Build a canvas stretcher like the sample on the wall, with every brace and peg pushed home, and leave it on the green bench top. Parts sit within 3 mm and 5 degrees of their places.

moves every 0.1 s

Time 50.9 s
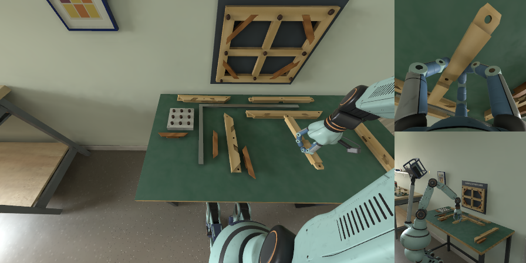C556 R617625316504600500400504496022t500470647i509510642m491510642e569510263

R511511502
R503504501
hold
R500501500
hold
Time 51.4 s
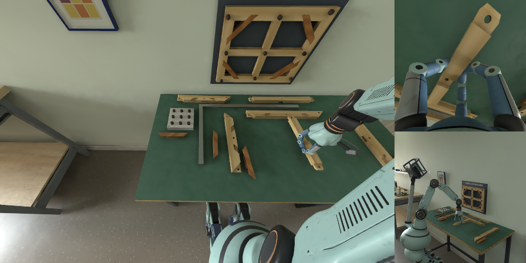C556 R620627316505600500400505500022t500470647i509510642m491510642e571512266

hold
R497508501501501500500
R494516502501501501500
R495518502
R498515502
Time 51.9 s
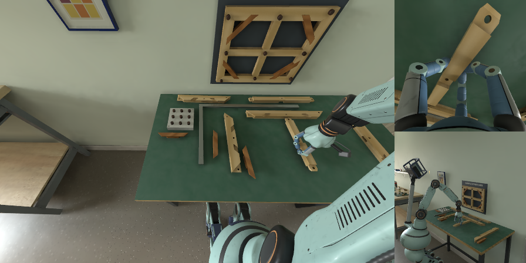C556 R618633317505600500400505501022t500470647i509510643m491510642e573513268

R499509506
R500503511
R500501515t500527488i486488488m513488489
R500501516
R500501519
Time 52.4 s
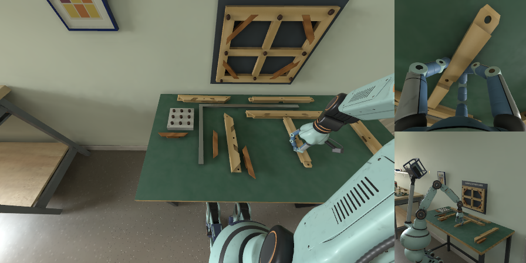C556 R618635323505600500400505501021t500471646i507511641m494511641e574515272

R500501523t500525489i490486491m510486491
R501501525
R501501523
R500501513i491485492m509485492
hold
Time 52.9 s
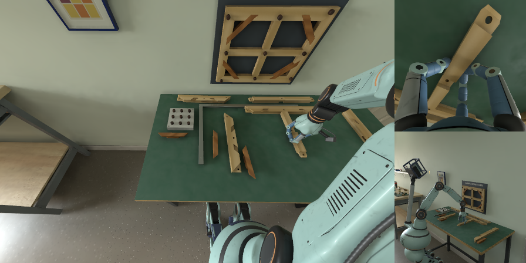C556 R618635333505600500400505501021t500471646i506511641m494511641e576519278

R500501502
hold
hold
R501501502500499500500
R502502503500499499500i492484491m508484491
hold
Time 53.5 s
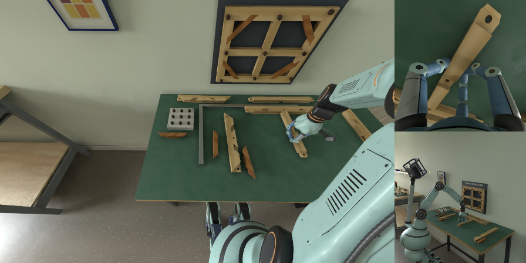C556 R619635334506600500400506501020t500471646i507511641m495511641e576519278

R501502503
R501502503500499500500i489487491m509487491
hold
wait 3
R500502503501499499500
hold
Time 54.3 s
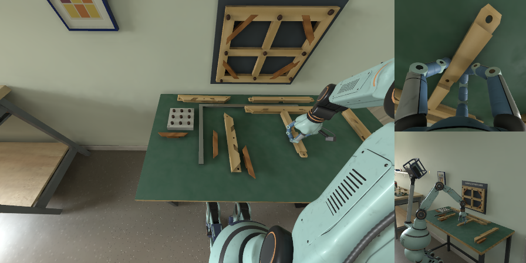C556 R619635334506600500400506500021t500472646i507512641m495512640e576519279

hold
R509502502
R516502501
R516501501
R512501501500500499500
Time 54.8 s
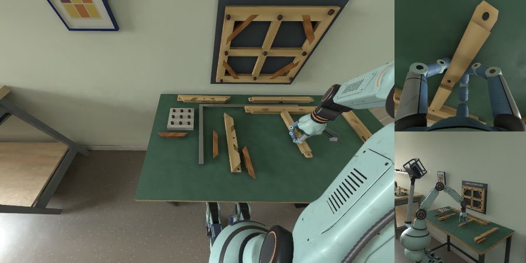C556 R623635333506600500400506500021t500472646i507512641m496513640e578520279

R504501501
R497501501t500524490m507484493
hold
hold
hold
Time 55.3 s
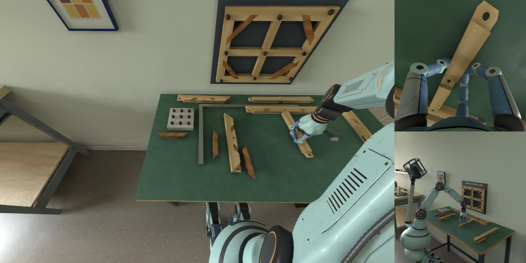C556 R623635334507600500400507500021t500472646i507512641m496512640e578520279

R496501502500502500500
R493501502500504500500
R493501503501505499500
R494501503501505499500t500519492i491491493m507492494
R496501503t500507498i497496498m502496498
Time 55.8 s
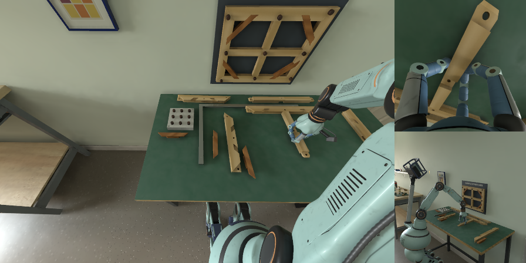C556 R621635334508600500401508507021t500472646i508512641m496512640e576519279

R498500502t500499500i501501500m499500500
Rt500497500i502501500m497501500
R500499501t500496499i504502500m496502500
Rt500488499i517507503m478509504
R500496500t500489500i519506505m474507506
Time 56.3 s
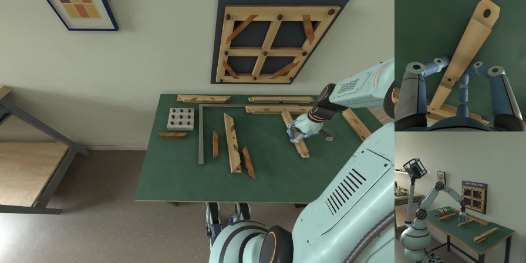C556 R620635334508600500401508507033t500465646i514515642m489516641e576519278

R500486500t500496501i517504504m479504505
R500476501500501500500t500505500i508500502m492499502
R500475507500507501500t500506500m498498501
R500479515500515502500
R500487531500523504500i501500500
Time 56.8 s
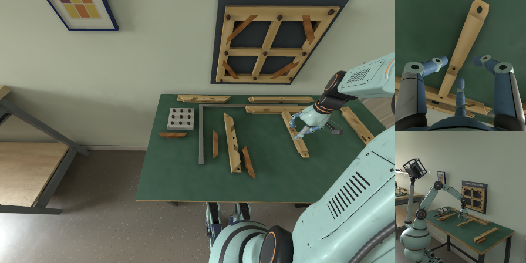C556 R620624338507600500402507518054t500464646i530518646m470518646e575518276

R499493544501530505500
R500498549502533505500
R499500551503534504500
R499500551503534504500
R499500550504535504500
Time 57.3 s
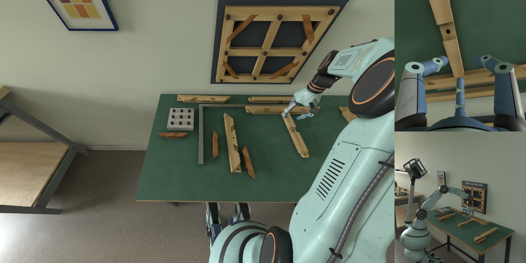C556 R619622363498600501429498571055t500465646i530518646m470518646e581531291

R499501550505535503500
R499502550506534503500
R499504549506533502500
R499506546506531501500
R499508536505525501500
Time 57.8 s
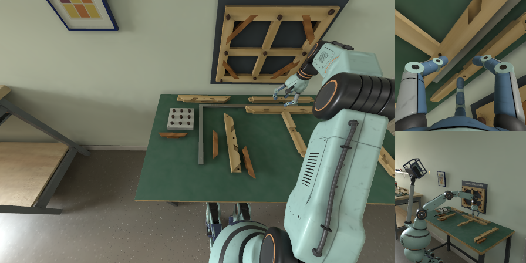C556 R618624390497599510485489598055t500465646i530518646m470518646e585550305

R500508525504517500500
R500505513
R500501504501502500500
hold
hold
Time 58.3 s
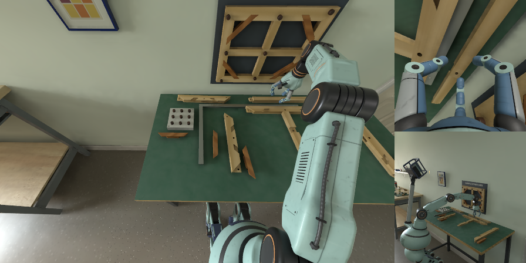C556 R618626397499599514500486599055t500465646i530518646m470518646e586557309

hold
hold
R501500500
hold
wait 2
R495503506
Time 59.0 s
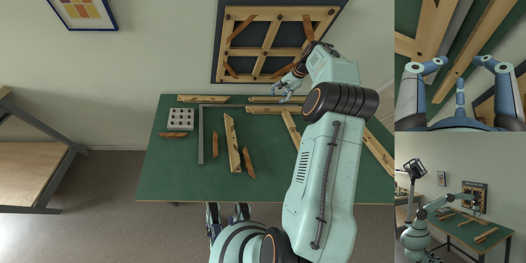C556 R618626397499599514500486599055t500465646i530518646m470518646e586557309

R491507512500499499500
R491511512
R494512508
R498513504
R500513502t500506500i496497500m505497500
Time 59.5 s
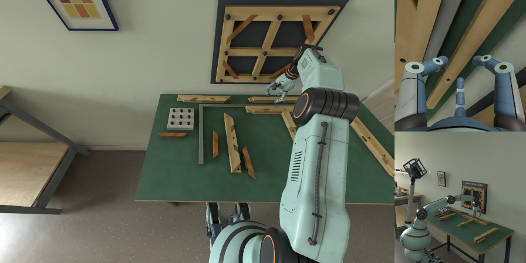C556 R615631402499599514499486599055t500465646i530518646m470518646e585564312

R500508501t500512500i490494500m510494500
Rt500512500m510494500
Rt500506500i490494500m510494500
Rt500505498i496496498m504496498
Rt500514494i487490493m513490492
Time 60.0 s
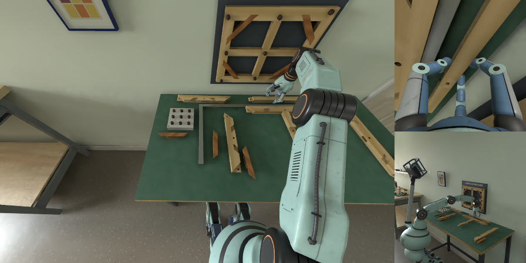C556 R615633402499599514499486599037t500472648i521514647m480514647e585565312

Rt500523489i479485486m521485486
Rt500525488i479484486m521484486
R500497500t500528487i485483490m515483490
R500485500t500526488i494483494m507483493
R500472500i497482495m503482495
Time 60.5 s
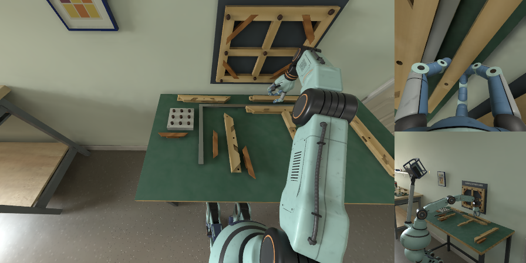C556 R615631402499599514499486599022t500473647i508513641m493512641e585564312

R500466497i498482495m503481494
R499467492498500499500
R498476477496500498500t500527487i500481495m502481494
R496486461494499498500m501480494
R493492446493498498500i501481496m500480495
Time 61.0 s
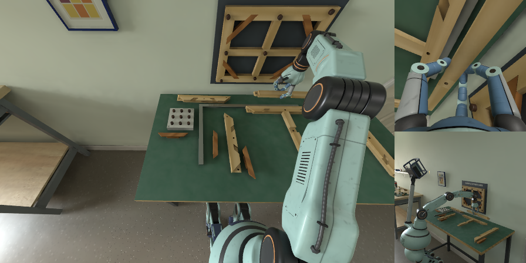C556 R614617392501600509499491600021t500472647i508512641m493511642e582549306

R492496440491498497500i502481496m499480495
R492499437490499496500t500528486i503480496m498480495
R492501437490499496500
R493510440490498497500t500529486i504480496m497480495
R494521447491498497500
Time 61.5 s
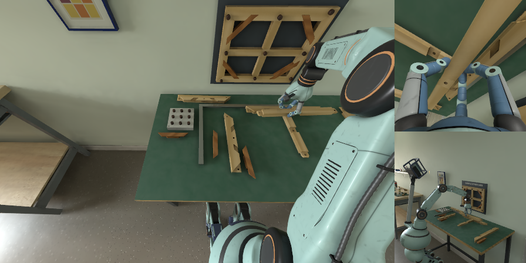C556 R611618359507600494495506600021t500471647i508510642m492510642e574526288

R495526462492499497500
R496524477494500498500
R498515490
R500506497i504481497
hold
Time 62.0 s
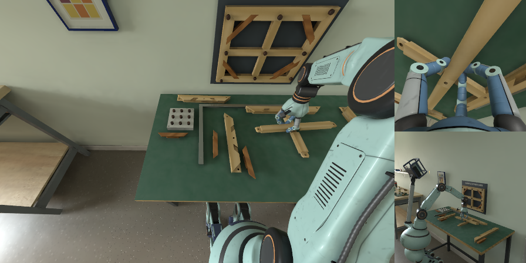C556 R609628346510599486495514599021t500471647i508510642m492510642e573524286

R500500500
hold
R500500501500501500500t500528488i488488490m513487489
R501500501500503500500
R502500501501505501500
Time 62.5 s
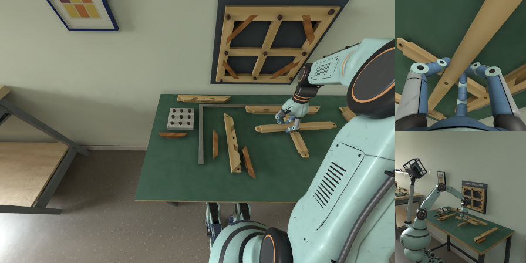C556 R609628346510598486497514599021t500472647i507512641m494512641e573524286

R502500501501505501500
R502500501
hold
hold
R499502499498500496500
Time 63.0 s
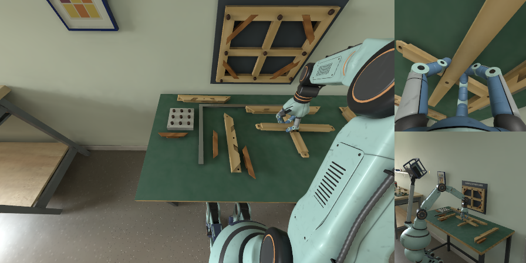C556 R610628347508599486501514599021t500473647i506512641m494512641e574525287

R499504499495501492500
R499506500495501494500
R500506500497500498500i491485491m510484490
R500504501
R500501502
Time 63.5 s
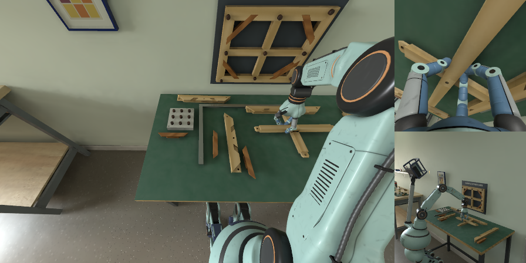C556 R610631347515597480503519598021t500472647i506512641m494512641e573527289

R500502501504500500500
R501503498509500500500
R501503497510500499500
R501503498508500499500
R503503499
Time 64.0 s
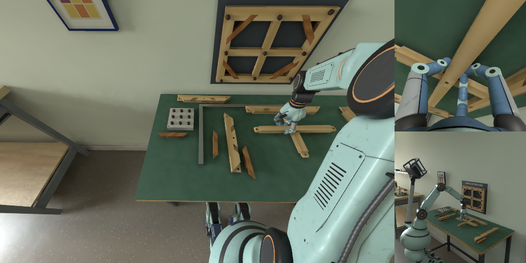C556 R610632347516598492503507600021t500472647i506512641m494512641e572523285

R505502499
R503503500500499501500
R500503500500499502500
R499502500500500502500
hold
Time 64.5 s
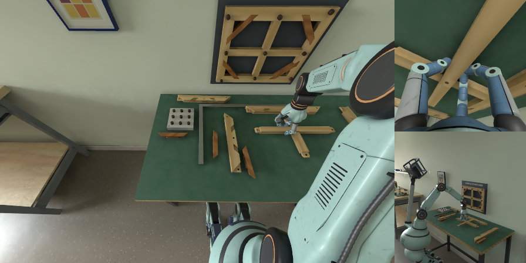C556 R611634346514599493502506600021t500472647i506512641m494512641e573524285

hold
hold
R499501500500499501500
R499503500499499502500t500520492i492491494m509491493
Rt500507498i497496498m503496498
R499500501t500499500i501500500m499500500
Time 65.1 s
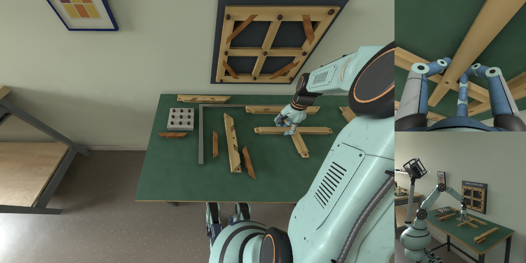C556 R611635346512599493502507600022t500472647i506513641m494513641e573524286

R498499501501500501500t500497500i503501500m497501500
R497498500t500495499i504502500m496502500
R496498500501500502500t500491499i518506503m482507503
R496496500501500502500i520505504m480505504
R498485500t500499500i516503504m483503504
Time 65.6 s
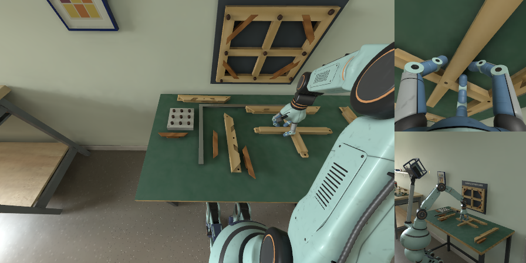C556 R609633347509599494501506600045t500462647i521517644m480518644e573523285

R498475498500498500500t500507500i503496503m497496503
R493474493500491501500t500512500i500497502m500496501
R485479487501483501500t500505500i498497501m503497500
R472487477501474501500t500505500i496498500m503497500
R462493468500467502500t500503499i496497499m505497499
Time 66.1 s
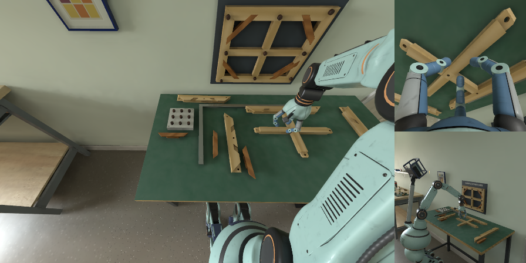C556 R602622341509600498477504597041t500471647i525514647m475514646e567515274

R458497464499464503500t500509497i488493496m512493496
R457499463499464503500t500503499i497498499m503498499
R457499464499463503500t500507498i492495497m508496497
R458499464499463503500t500497502i505503502m495503502
R457500464498463503500
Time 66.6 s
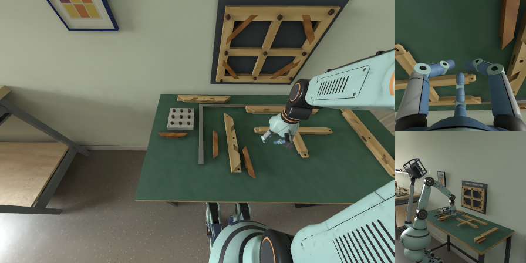C556 R579622321505600503420502560023t500479645i516509644m484509644e557506254

R456501464498463503500
R457504465498464502500
R461508467497466502500t500499500
R469512474497473502500
R479512483498482502500
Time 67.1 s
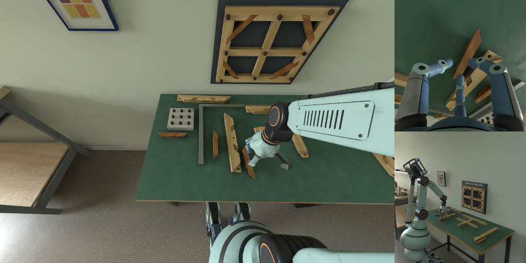C556 R559625303501600501400501502035t500475647i522513646m478513646e555503239

R490507493499491501500
R497502498
hold
hold
R499508504500500501500
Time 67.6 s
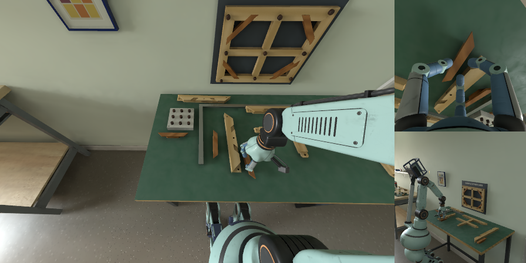C556 R556627301500600500400500494035t500474646i522513646m478513646e555503239

R497516507
R498519505
R499517501t500505500i495497500m504498500
R500509499500500500500i492495500m508495500
R500503500t500505500i496498500m503498500
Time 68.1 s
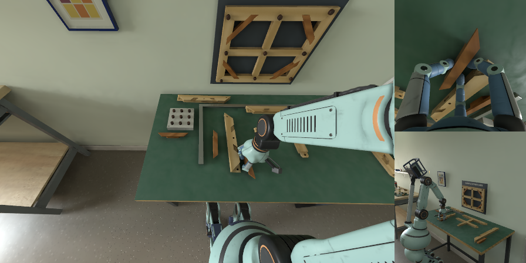C556 R555634302500600500400500494027t500477647i518511647m482511647e556505248

Rt500499500i501500500m504498500
Rt500503499i498498499m502498499
R500500500t500507497i492494496m507495497
Rt500512496i486492494m511492494
Rt500512495i488492494m512492493
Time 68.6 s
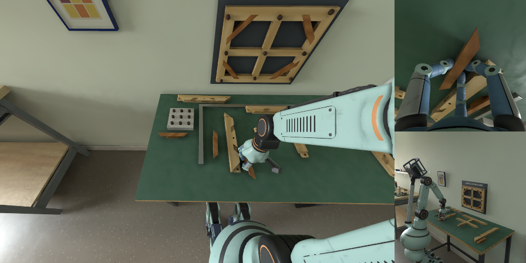C556 R555635303500600500400500494017t500478647i510509644m489509644e556505248

R500498500t500513495i493493496m508492495
R500487500t500513494i499493498m503493498
R499476500500499500500t500512495i501492499m500492499
R492474497500498500500m499492499
R481478495500496500500i495493497m504493497
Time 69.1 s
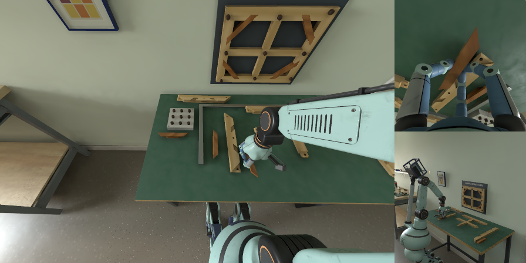C556 R553625302500600500400500491015t500478647i508509644m492509643e556503241

R463486491500493500500
R449493487500492500500
R442498484499491500500
R440500484499490501500
R439500484500490501500
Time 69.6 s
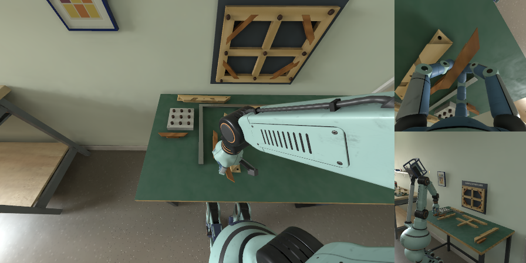C556 R525622294501600500403501475014t500478647i507509643m492509643e560503238

R439501483500490501500
R440504483499490502500
R444508484499491502500
R458511489499494502500
R472511492499496502500
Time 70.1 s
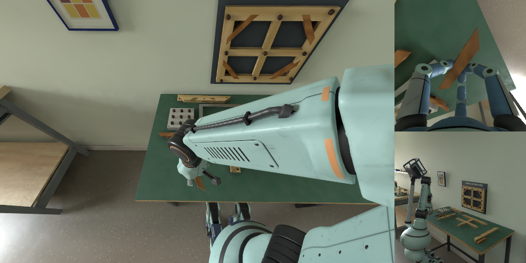C556 R498626287501600500408501461014t500478647i507509643m492509643e552505250

R486507496
R495502498500499501500
hold
hold
R500510500
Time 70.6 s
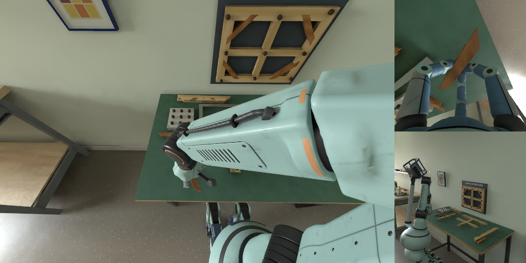C556 R496627286500600500408500460014t500478647i507509643m492509643e550506252

R500518500
R500519500
R500514500t500509496i497495497m503495497
Rt500503499i499498499m501498499
Rt500499500i501501500m499501500
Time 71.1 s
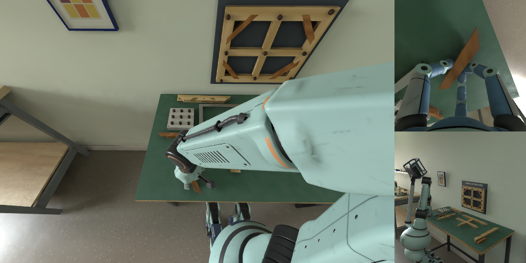C556 R496634286500600500408500460015t500477647i507509643m492509643e545507256

Rt500497500i503502501m497502501
R500499500t500495499i505502500m495502500
R500498500t500490499i516506502m485506502
R500496500t500493499i515505502m485505502
R500486500t500498500i512504502m488504502
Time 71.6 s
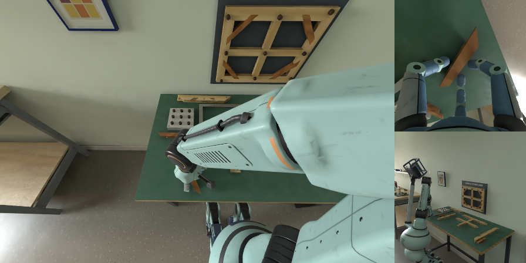C556 R496632286500600500408500460041t500467646i522514645m478514645e546507255

R500477500500501500500t500497500i510504501m490504501
R501478501500506500500t500490500i513506501m487506501
R503484503500513500500
R507489506500519500500t500494500
R511491510500524500500
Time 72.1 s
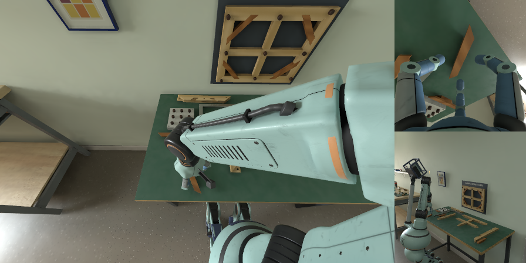C556 R498623288500600500402500481066t500458646i535520647m465520646e552505250

R514494513500530500500
R517496515500533500500
R518498516500534500500
R519499517500535500500i501500500
R518500517500535499500
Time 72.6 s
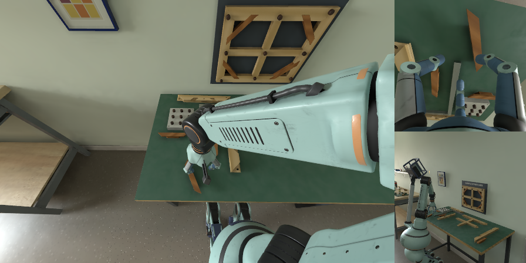C556 R507621296499600500410499543067t500458646i536521647m464521646e554505248

R518500516500535499500
R518500515500535500500
R518500516500534500500
R518500516501534500500
R518500516501535499500
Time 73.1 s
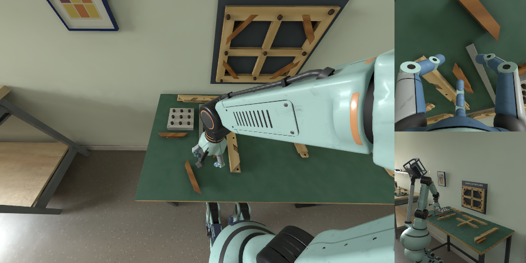C556 R517621305499600500454500589067t500458646i536521647m464521646e554505248

R518500516500535499500
R518500516500535500500
R518500516501535500500
R518500516501534500500
R518500516500534500500
